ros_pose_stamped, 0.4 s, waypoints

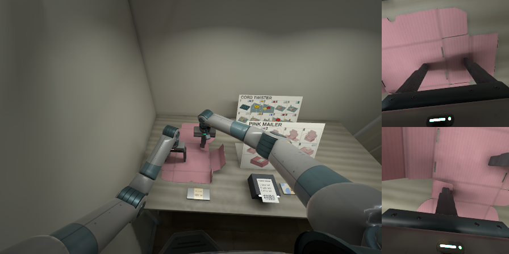R 666 -136 35, 0 0 -100, 14 99 0, 0. L 590 52 15, 0 0 -100, 14 99 0, 110. Base. Camera 127 -7 806, 68 -6 -73, -9 -100 0
right_pose: {position: {x: 0.6660, y: -0.1364, z: 0.0354}, orientation: {x: 0.069, y: 0.998, z: 0.000, w: 0.001}}
right_gripper: {position: 0.0000}
left_pose: {position: {x: 0.5899, y: 0.0518, z: 0.0146}, orientation: {x: -0.070, y: -0.998, z: 0.000, w: 0.000}}
left_gripper: {position: 0.1095}
base: {forward: 0.0000, left: 0.0000, turn_left: 0.000}

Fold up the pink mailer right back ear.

right_pose: {position: {x: 0.6681, y: -0.1326, z: 0.0374}, orientation: {x: 0.069, y: 0.998, z: 0.000, w: 0.001}}
left_pose: {position: {x: 0.5896, y: 0.0526, z: -0.0089}, orientation: {x: -0.069, y: -0.998, z: -0.002, w: 0.000}}
left_gripper: {position: 0.1100}
base: {forward: 0.0000, left: -0.0001, turn_left: 0.000}
